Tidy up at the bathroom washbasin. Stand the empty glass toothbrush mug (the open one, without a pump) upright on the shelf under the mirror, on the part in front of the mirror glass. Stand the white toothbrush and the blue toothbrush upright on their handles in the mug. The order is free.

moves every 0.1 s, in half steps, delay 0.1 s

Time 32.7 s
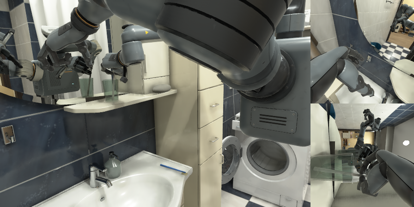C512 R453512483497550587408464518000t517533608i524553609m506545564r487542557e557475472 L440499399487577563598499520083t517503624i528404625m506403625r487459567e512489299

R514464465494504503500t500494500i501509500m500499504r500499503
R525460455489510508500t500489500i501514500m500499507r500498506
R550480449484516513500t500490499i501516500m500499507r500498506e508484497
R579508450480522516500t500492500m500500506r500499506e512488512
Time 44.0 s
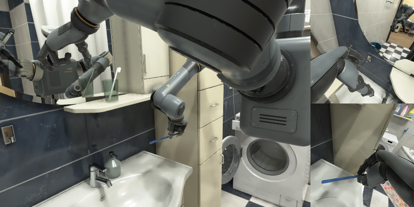C512 R513579476477594527554489584000t516539623i524555625m506545564r486543557e564490490 L440499399487577563598499521083t517503624i528404625m506403625r487459567e512489299

R467386485511454470500e501404459
R467388485513454469500e507410460
R465388486513454471500
R465388486513454471500
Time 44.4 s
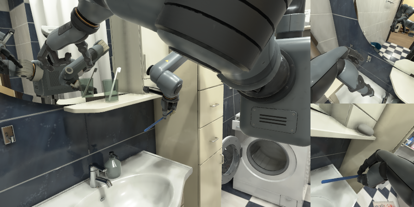C512 R506554473489595529518473595000t516539623i524555625m506545564r486543557e566472482 L440499399487576563598499520083t517503624i528404625m506403625r487459567e512489299

R463388488515454471500
R461388488518454473500
R460390489518454473500
R458390489518456475500
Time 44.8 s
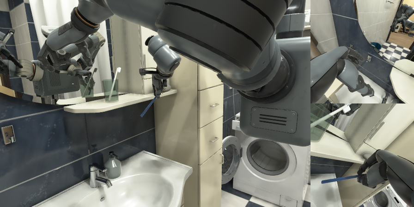C512 R498530471497592538479462590000t516539623i524555625m506545564r486543557e571459476 L440499399487577563598499520083t517503624i528404625m506403625r487459567e512489299

R456390489520458474500
R454392492520460476500
R450394492520462476500
R445396497520464476500
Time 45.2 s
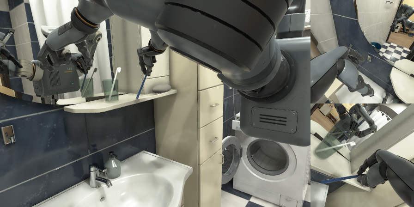C512 R488506469500586551446457572000t516539623i524555625m506545564r486543557e575451471 L440499399487577563598499521083t517503624i528404625m506403625r487459567e512489299

R439400498521466478500
R428410504519470481500
R418420510519472481500
R408438520519474481500
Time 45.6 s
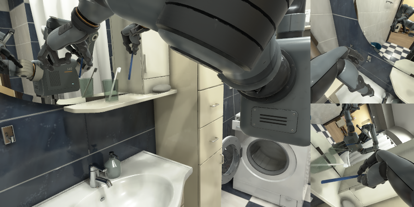C512 R472485471501577564425458551000t516539623i524555625m506545564r486543557e572451464 L440499399487577563598499521083t517503624i528404625m506403625r487459567e512489299

R403458525517478483500
R407480528514482487500
R419498526513486492500e447556473
R446516519509490494500e461550488
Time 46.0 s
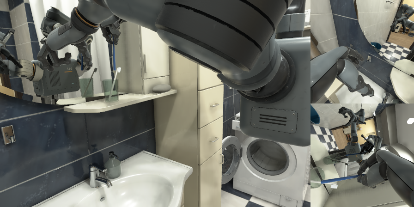C512 R453478476500569572415462536000t516539623i524555625m506545564r486543557e560460456 L440499399487577563598499521083t517503624i528404625m506403625r487459567e512489299

R472530513506494497500
R489522508
Rt504510497i499490496r500500499
Rt504506498i499494497
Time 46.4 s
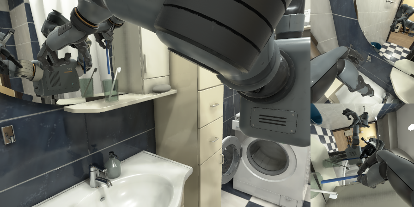C512 R449482478499567574413463533000t516539623i524555625m506545564r486543557e557465456 L440499399487577563598499520083t517503624i528404625m506403625r487459567e512489299

hold
R498504500r500500501
R496516503500498498500i499493498
R495532505497498496500
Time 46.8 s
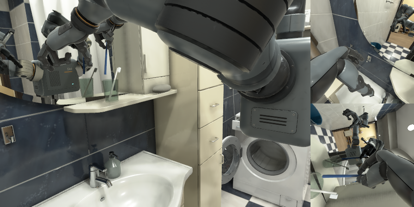C512 R449484478499567574413463533000t518538623i524556624m506545564r486543557e557465456 L440499399487577563598499520083t517503624i528404625m506403625r487459567e512489299

R493546507497500496500
R493556507498500498500
R495562507498500498500
R495560507496500499500
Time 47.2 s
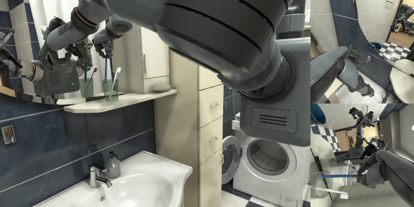C512 R447495479500569573412465533000t518538623i524556625m506545564r486543557e555469458 L440499399487577563598499520083t517503624i528404625m506403625r487459567e512489299

R495556505
R496550503
R498542502498500500500
R498532502
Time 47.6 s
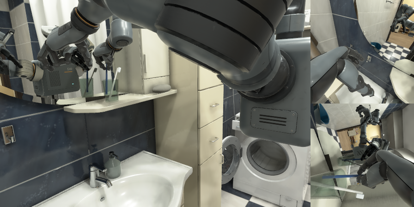C512 R446506480500570571412466534000t518538623i524556625m506545564r486543557e554472460 L440499399487577563598499521083t517503624i528404625m506403625r487459567e512489299

R498524502t501507498m500500501
R498518500
R500508500
hold
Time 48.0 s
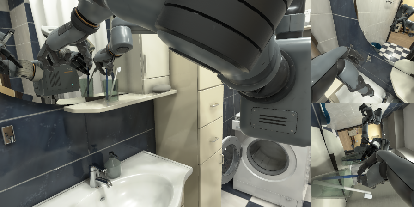C512 R446511480500570571412467534000t517538623i524556625m506545564r486543557e553474461 L440499399487577563598499521083t517503624i528404625m506403625r487459567e512489299

hold
hold
R500500502
hold
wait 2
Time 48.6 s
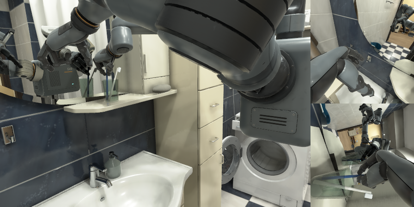C512 R446511481500570571412466534000t517538623i524556625m506545564r486543557e554474461 L440499399487577563598499520083t517503624i528404625m506403625r487459567e512489299

hold
Rt501503499i500496499
R502498500t501500500i500499500
R502496500t500499500i500501500
R502494498t500498500i500502500
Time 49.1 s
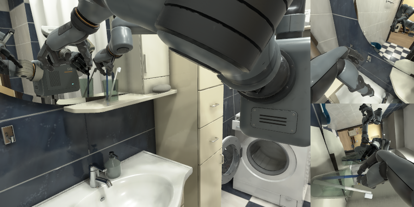C512 R446510480500570571412466534000t518536624i524557625m506545564r486543557e554474461 L440499399487577563598499520083t517503624i528404625m506403625r487459567e512489299

R501486492t500498500i500502500
R504476485t500497500i500503500
R506462477498498500500t500492500i501508500m500499504r500499503
R511452468496498501500t499487500i501513500m500499507r500498506
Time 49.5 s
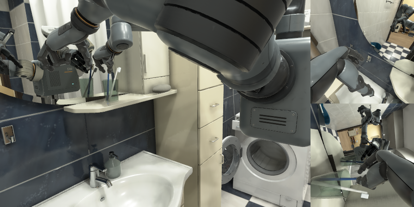C512 R447505477500571571412466533004t517533624i525561625m506545565r487542558e554471460 L440499399487577563598499520083t517503624i528404625m506403625r487459567e512489299

R521442456496496503500t499486500i501513500m500499507r500498507
R531438446495494505500t500490500m500500506r500499505
R548446437494494503500t500495500r500500504
R562460433496496503500
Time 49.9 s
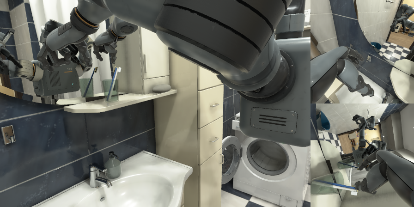C512 R453493466495573568412465531023t517519624i526574625m506544573r487540565e560462460 L440499399487577563598499520083t517503624i528404625m506403625r487459567e512489299

R561472439500498500500m500500501
R550480447m500500501
R537488457
R527494469
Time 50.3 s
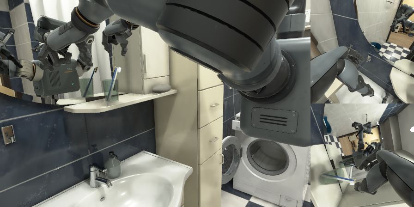C512 R464489454494573568411465530024t517519624i526574625m506544575r487541566e565455460 L440499399487576563598499520083t517503624i528404625m506403625r487459567e512489299

R515496483
hold
hold
hold
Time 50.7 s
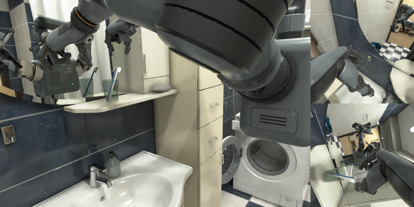C512 R466488452495573568411465530024t517519624i526574625m506544575r487541566e566454459 L440499399487577563598499520083t517503624i528404625m506403625r487459567e512489299

hold
R500500500502500500500
hold
hold
hold
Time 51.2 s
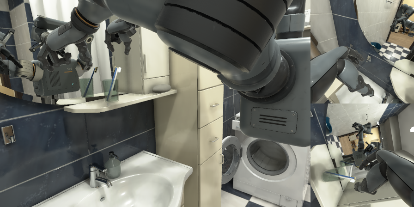C512 R466488452495573568411465530024t517519624i526574625m506544575r487541566e566454459 L440499399487577563598499520083t517503624i528404625m506403625r487459567e512489299

hold
hold
hold
hold
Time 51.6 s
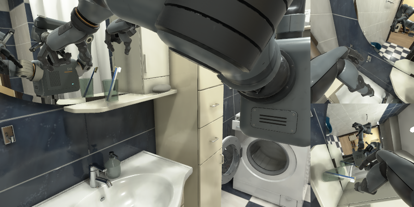C512 R466488452495573568411465530024t517519624i526574625m506544575r487541566e566454459 L440499399487577563598499520083t517503624i528404625m506403625r487459567e512489299

hold
hold
hold
hold
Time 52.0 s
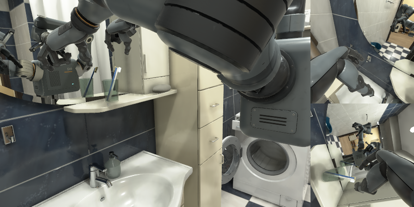C512 R466488452495573568411465530024t517519624i526574625m506544575r487541566e566454459 L440499399487577563598499520083t517503624i528404625m506403625r487459567e512489299

done
